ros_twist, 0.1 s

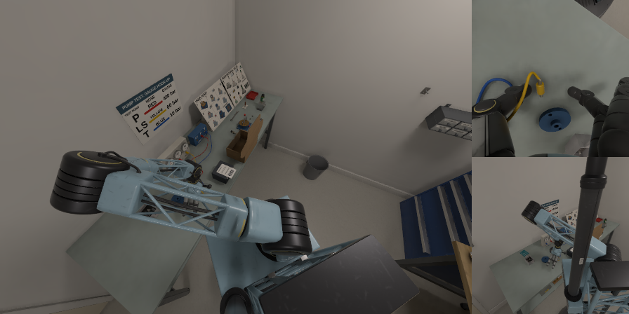R 472 261 30, -9 13 -99, -86 49 15, 67, tips 0 -47 172, 30 124 158, 0 44 174, -30 125 157. Base. Camera 9 176 986, 56 -23 -80, -38 -93 0

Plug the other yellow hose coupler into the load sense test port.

twist: {linear: {x: -0.013, y: 0.012, z: 0.021}, angular: {x: 0.00, y: 0.00, z: 0.00}}
gripper: {position: 0.066}
thumb: {thumb_x: 0.000, thumb_y: 0.000, thumb_z: 0.000}
index: {index_x: 0.000, index_y: 0.000, index_z: 0.000}
middle: {middle_x: 0.000, middle_y: 0.000, middle_z: 0.000}
ring: {ring_x: 0.000, ring_y: 0.000, ring_z: 0.000}
cmd_vel: {linear: {x: 0.000, y: 0.000}, angular: {z: 0.00}}
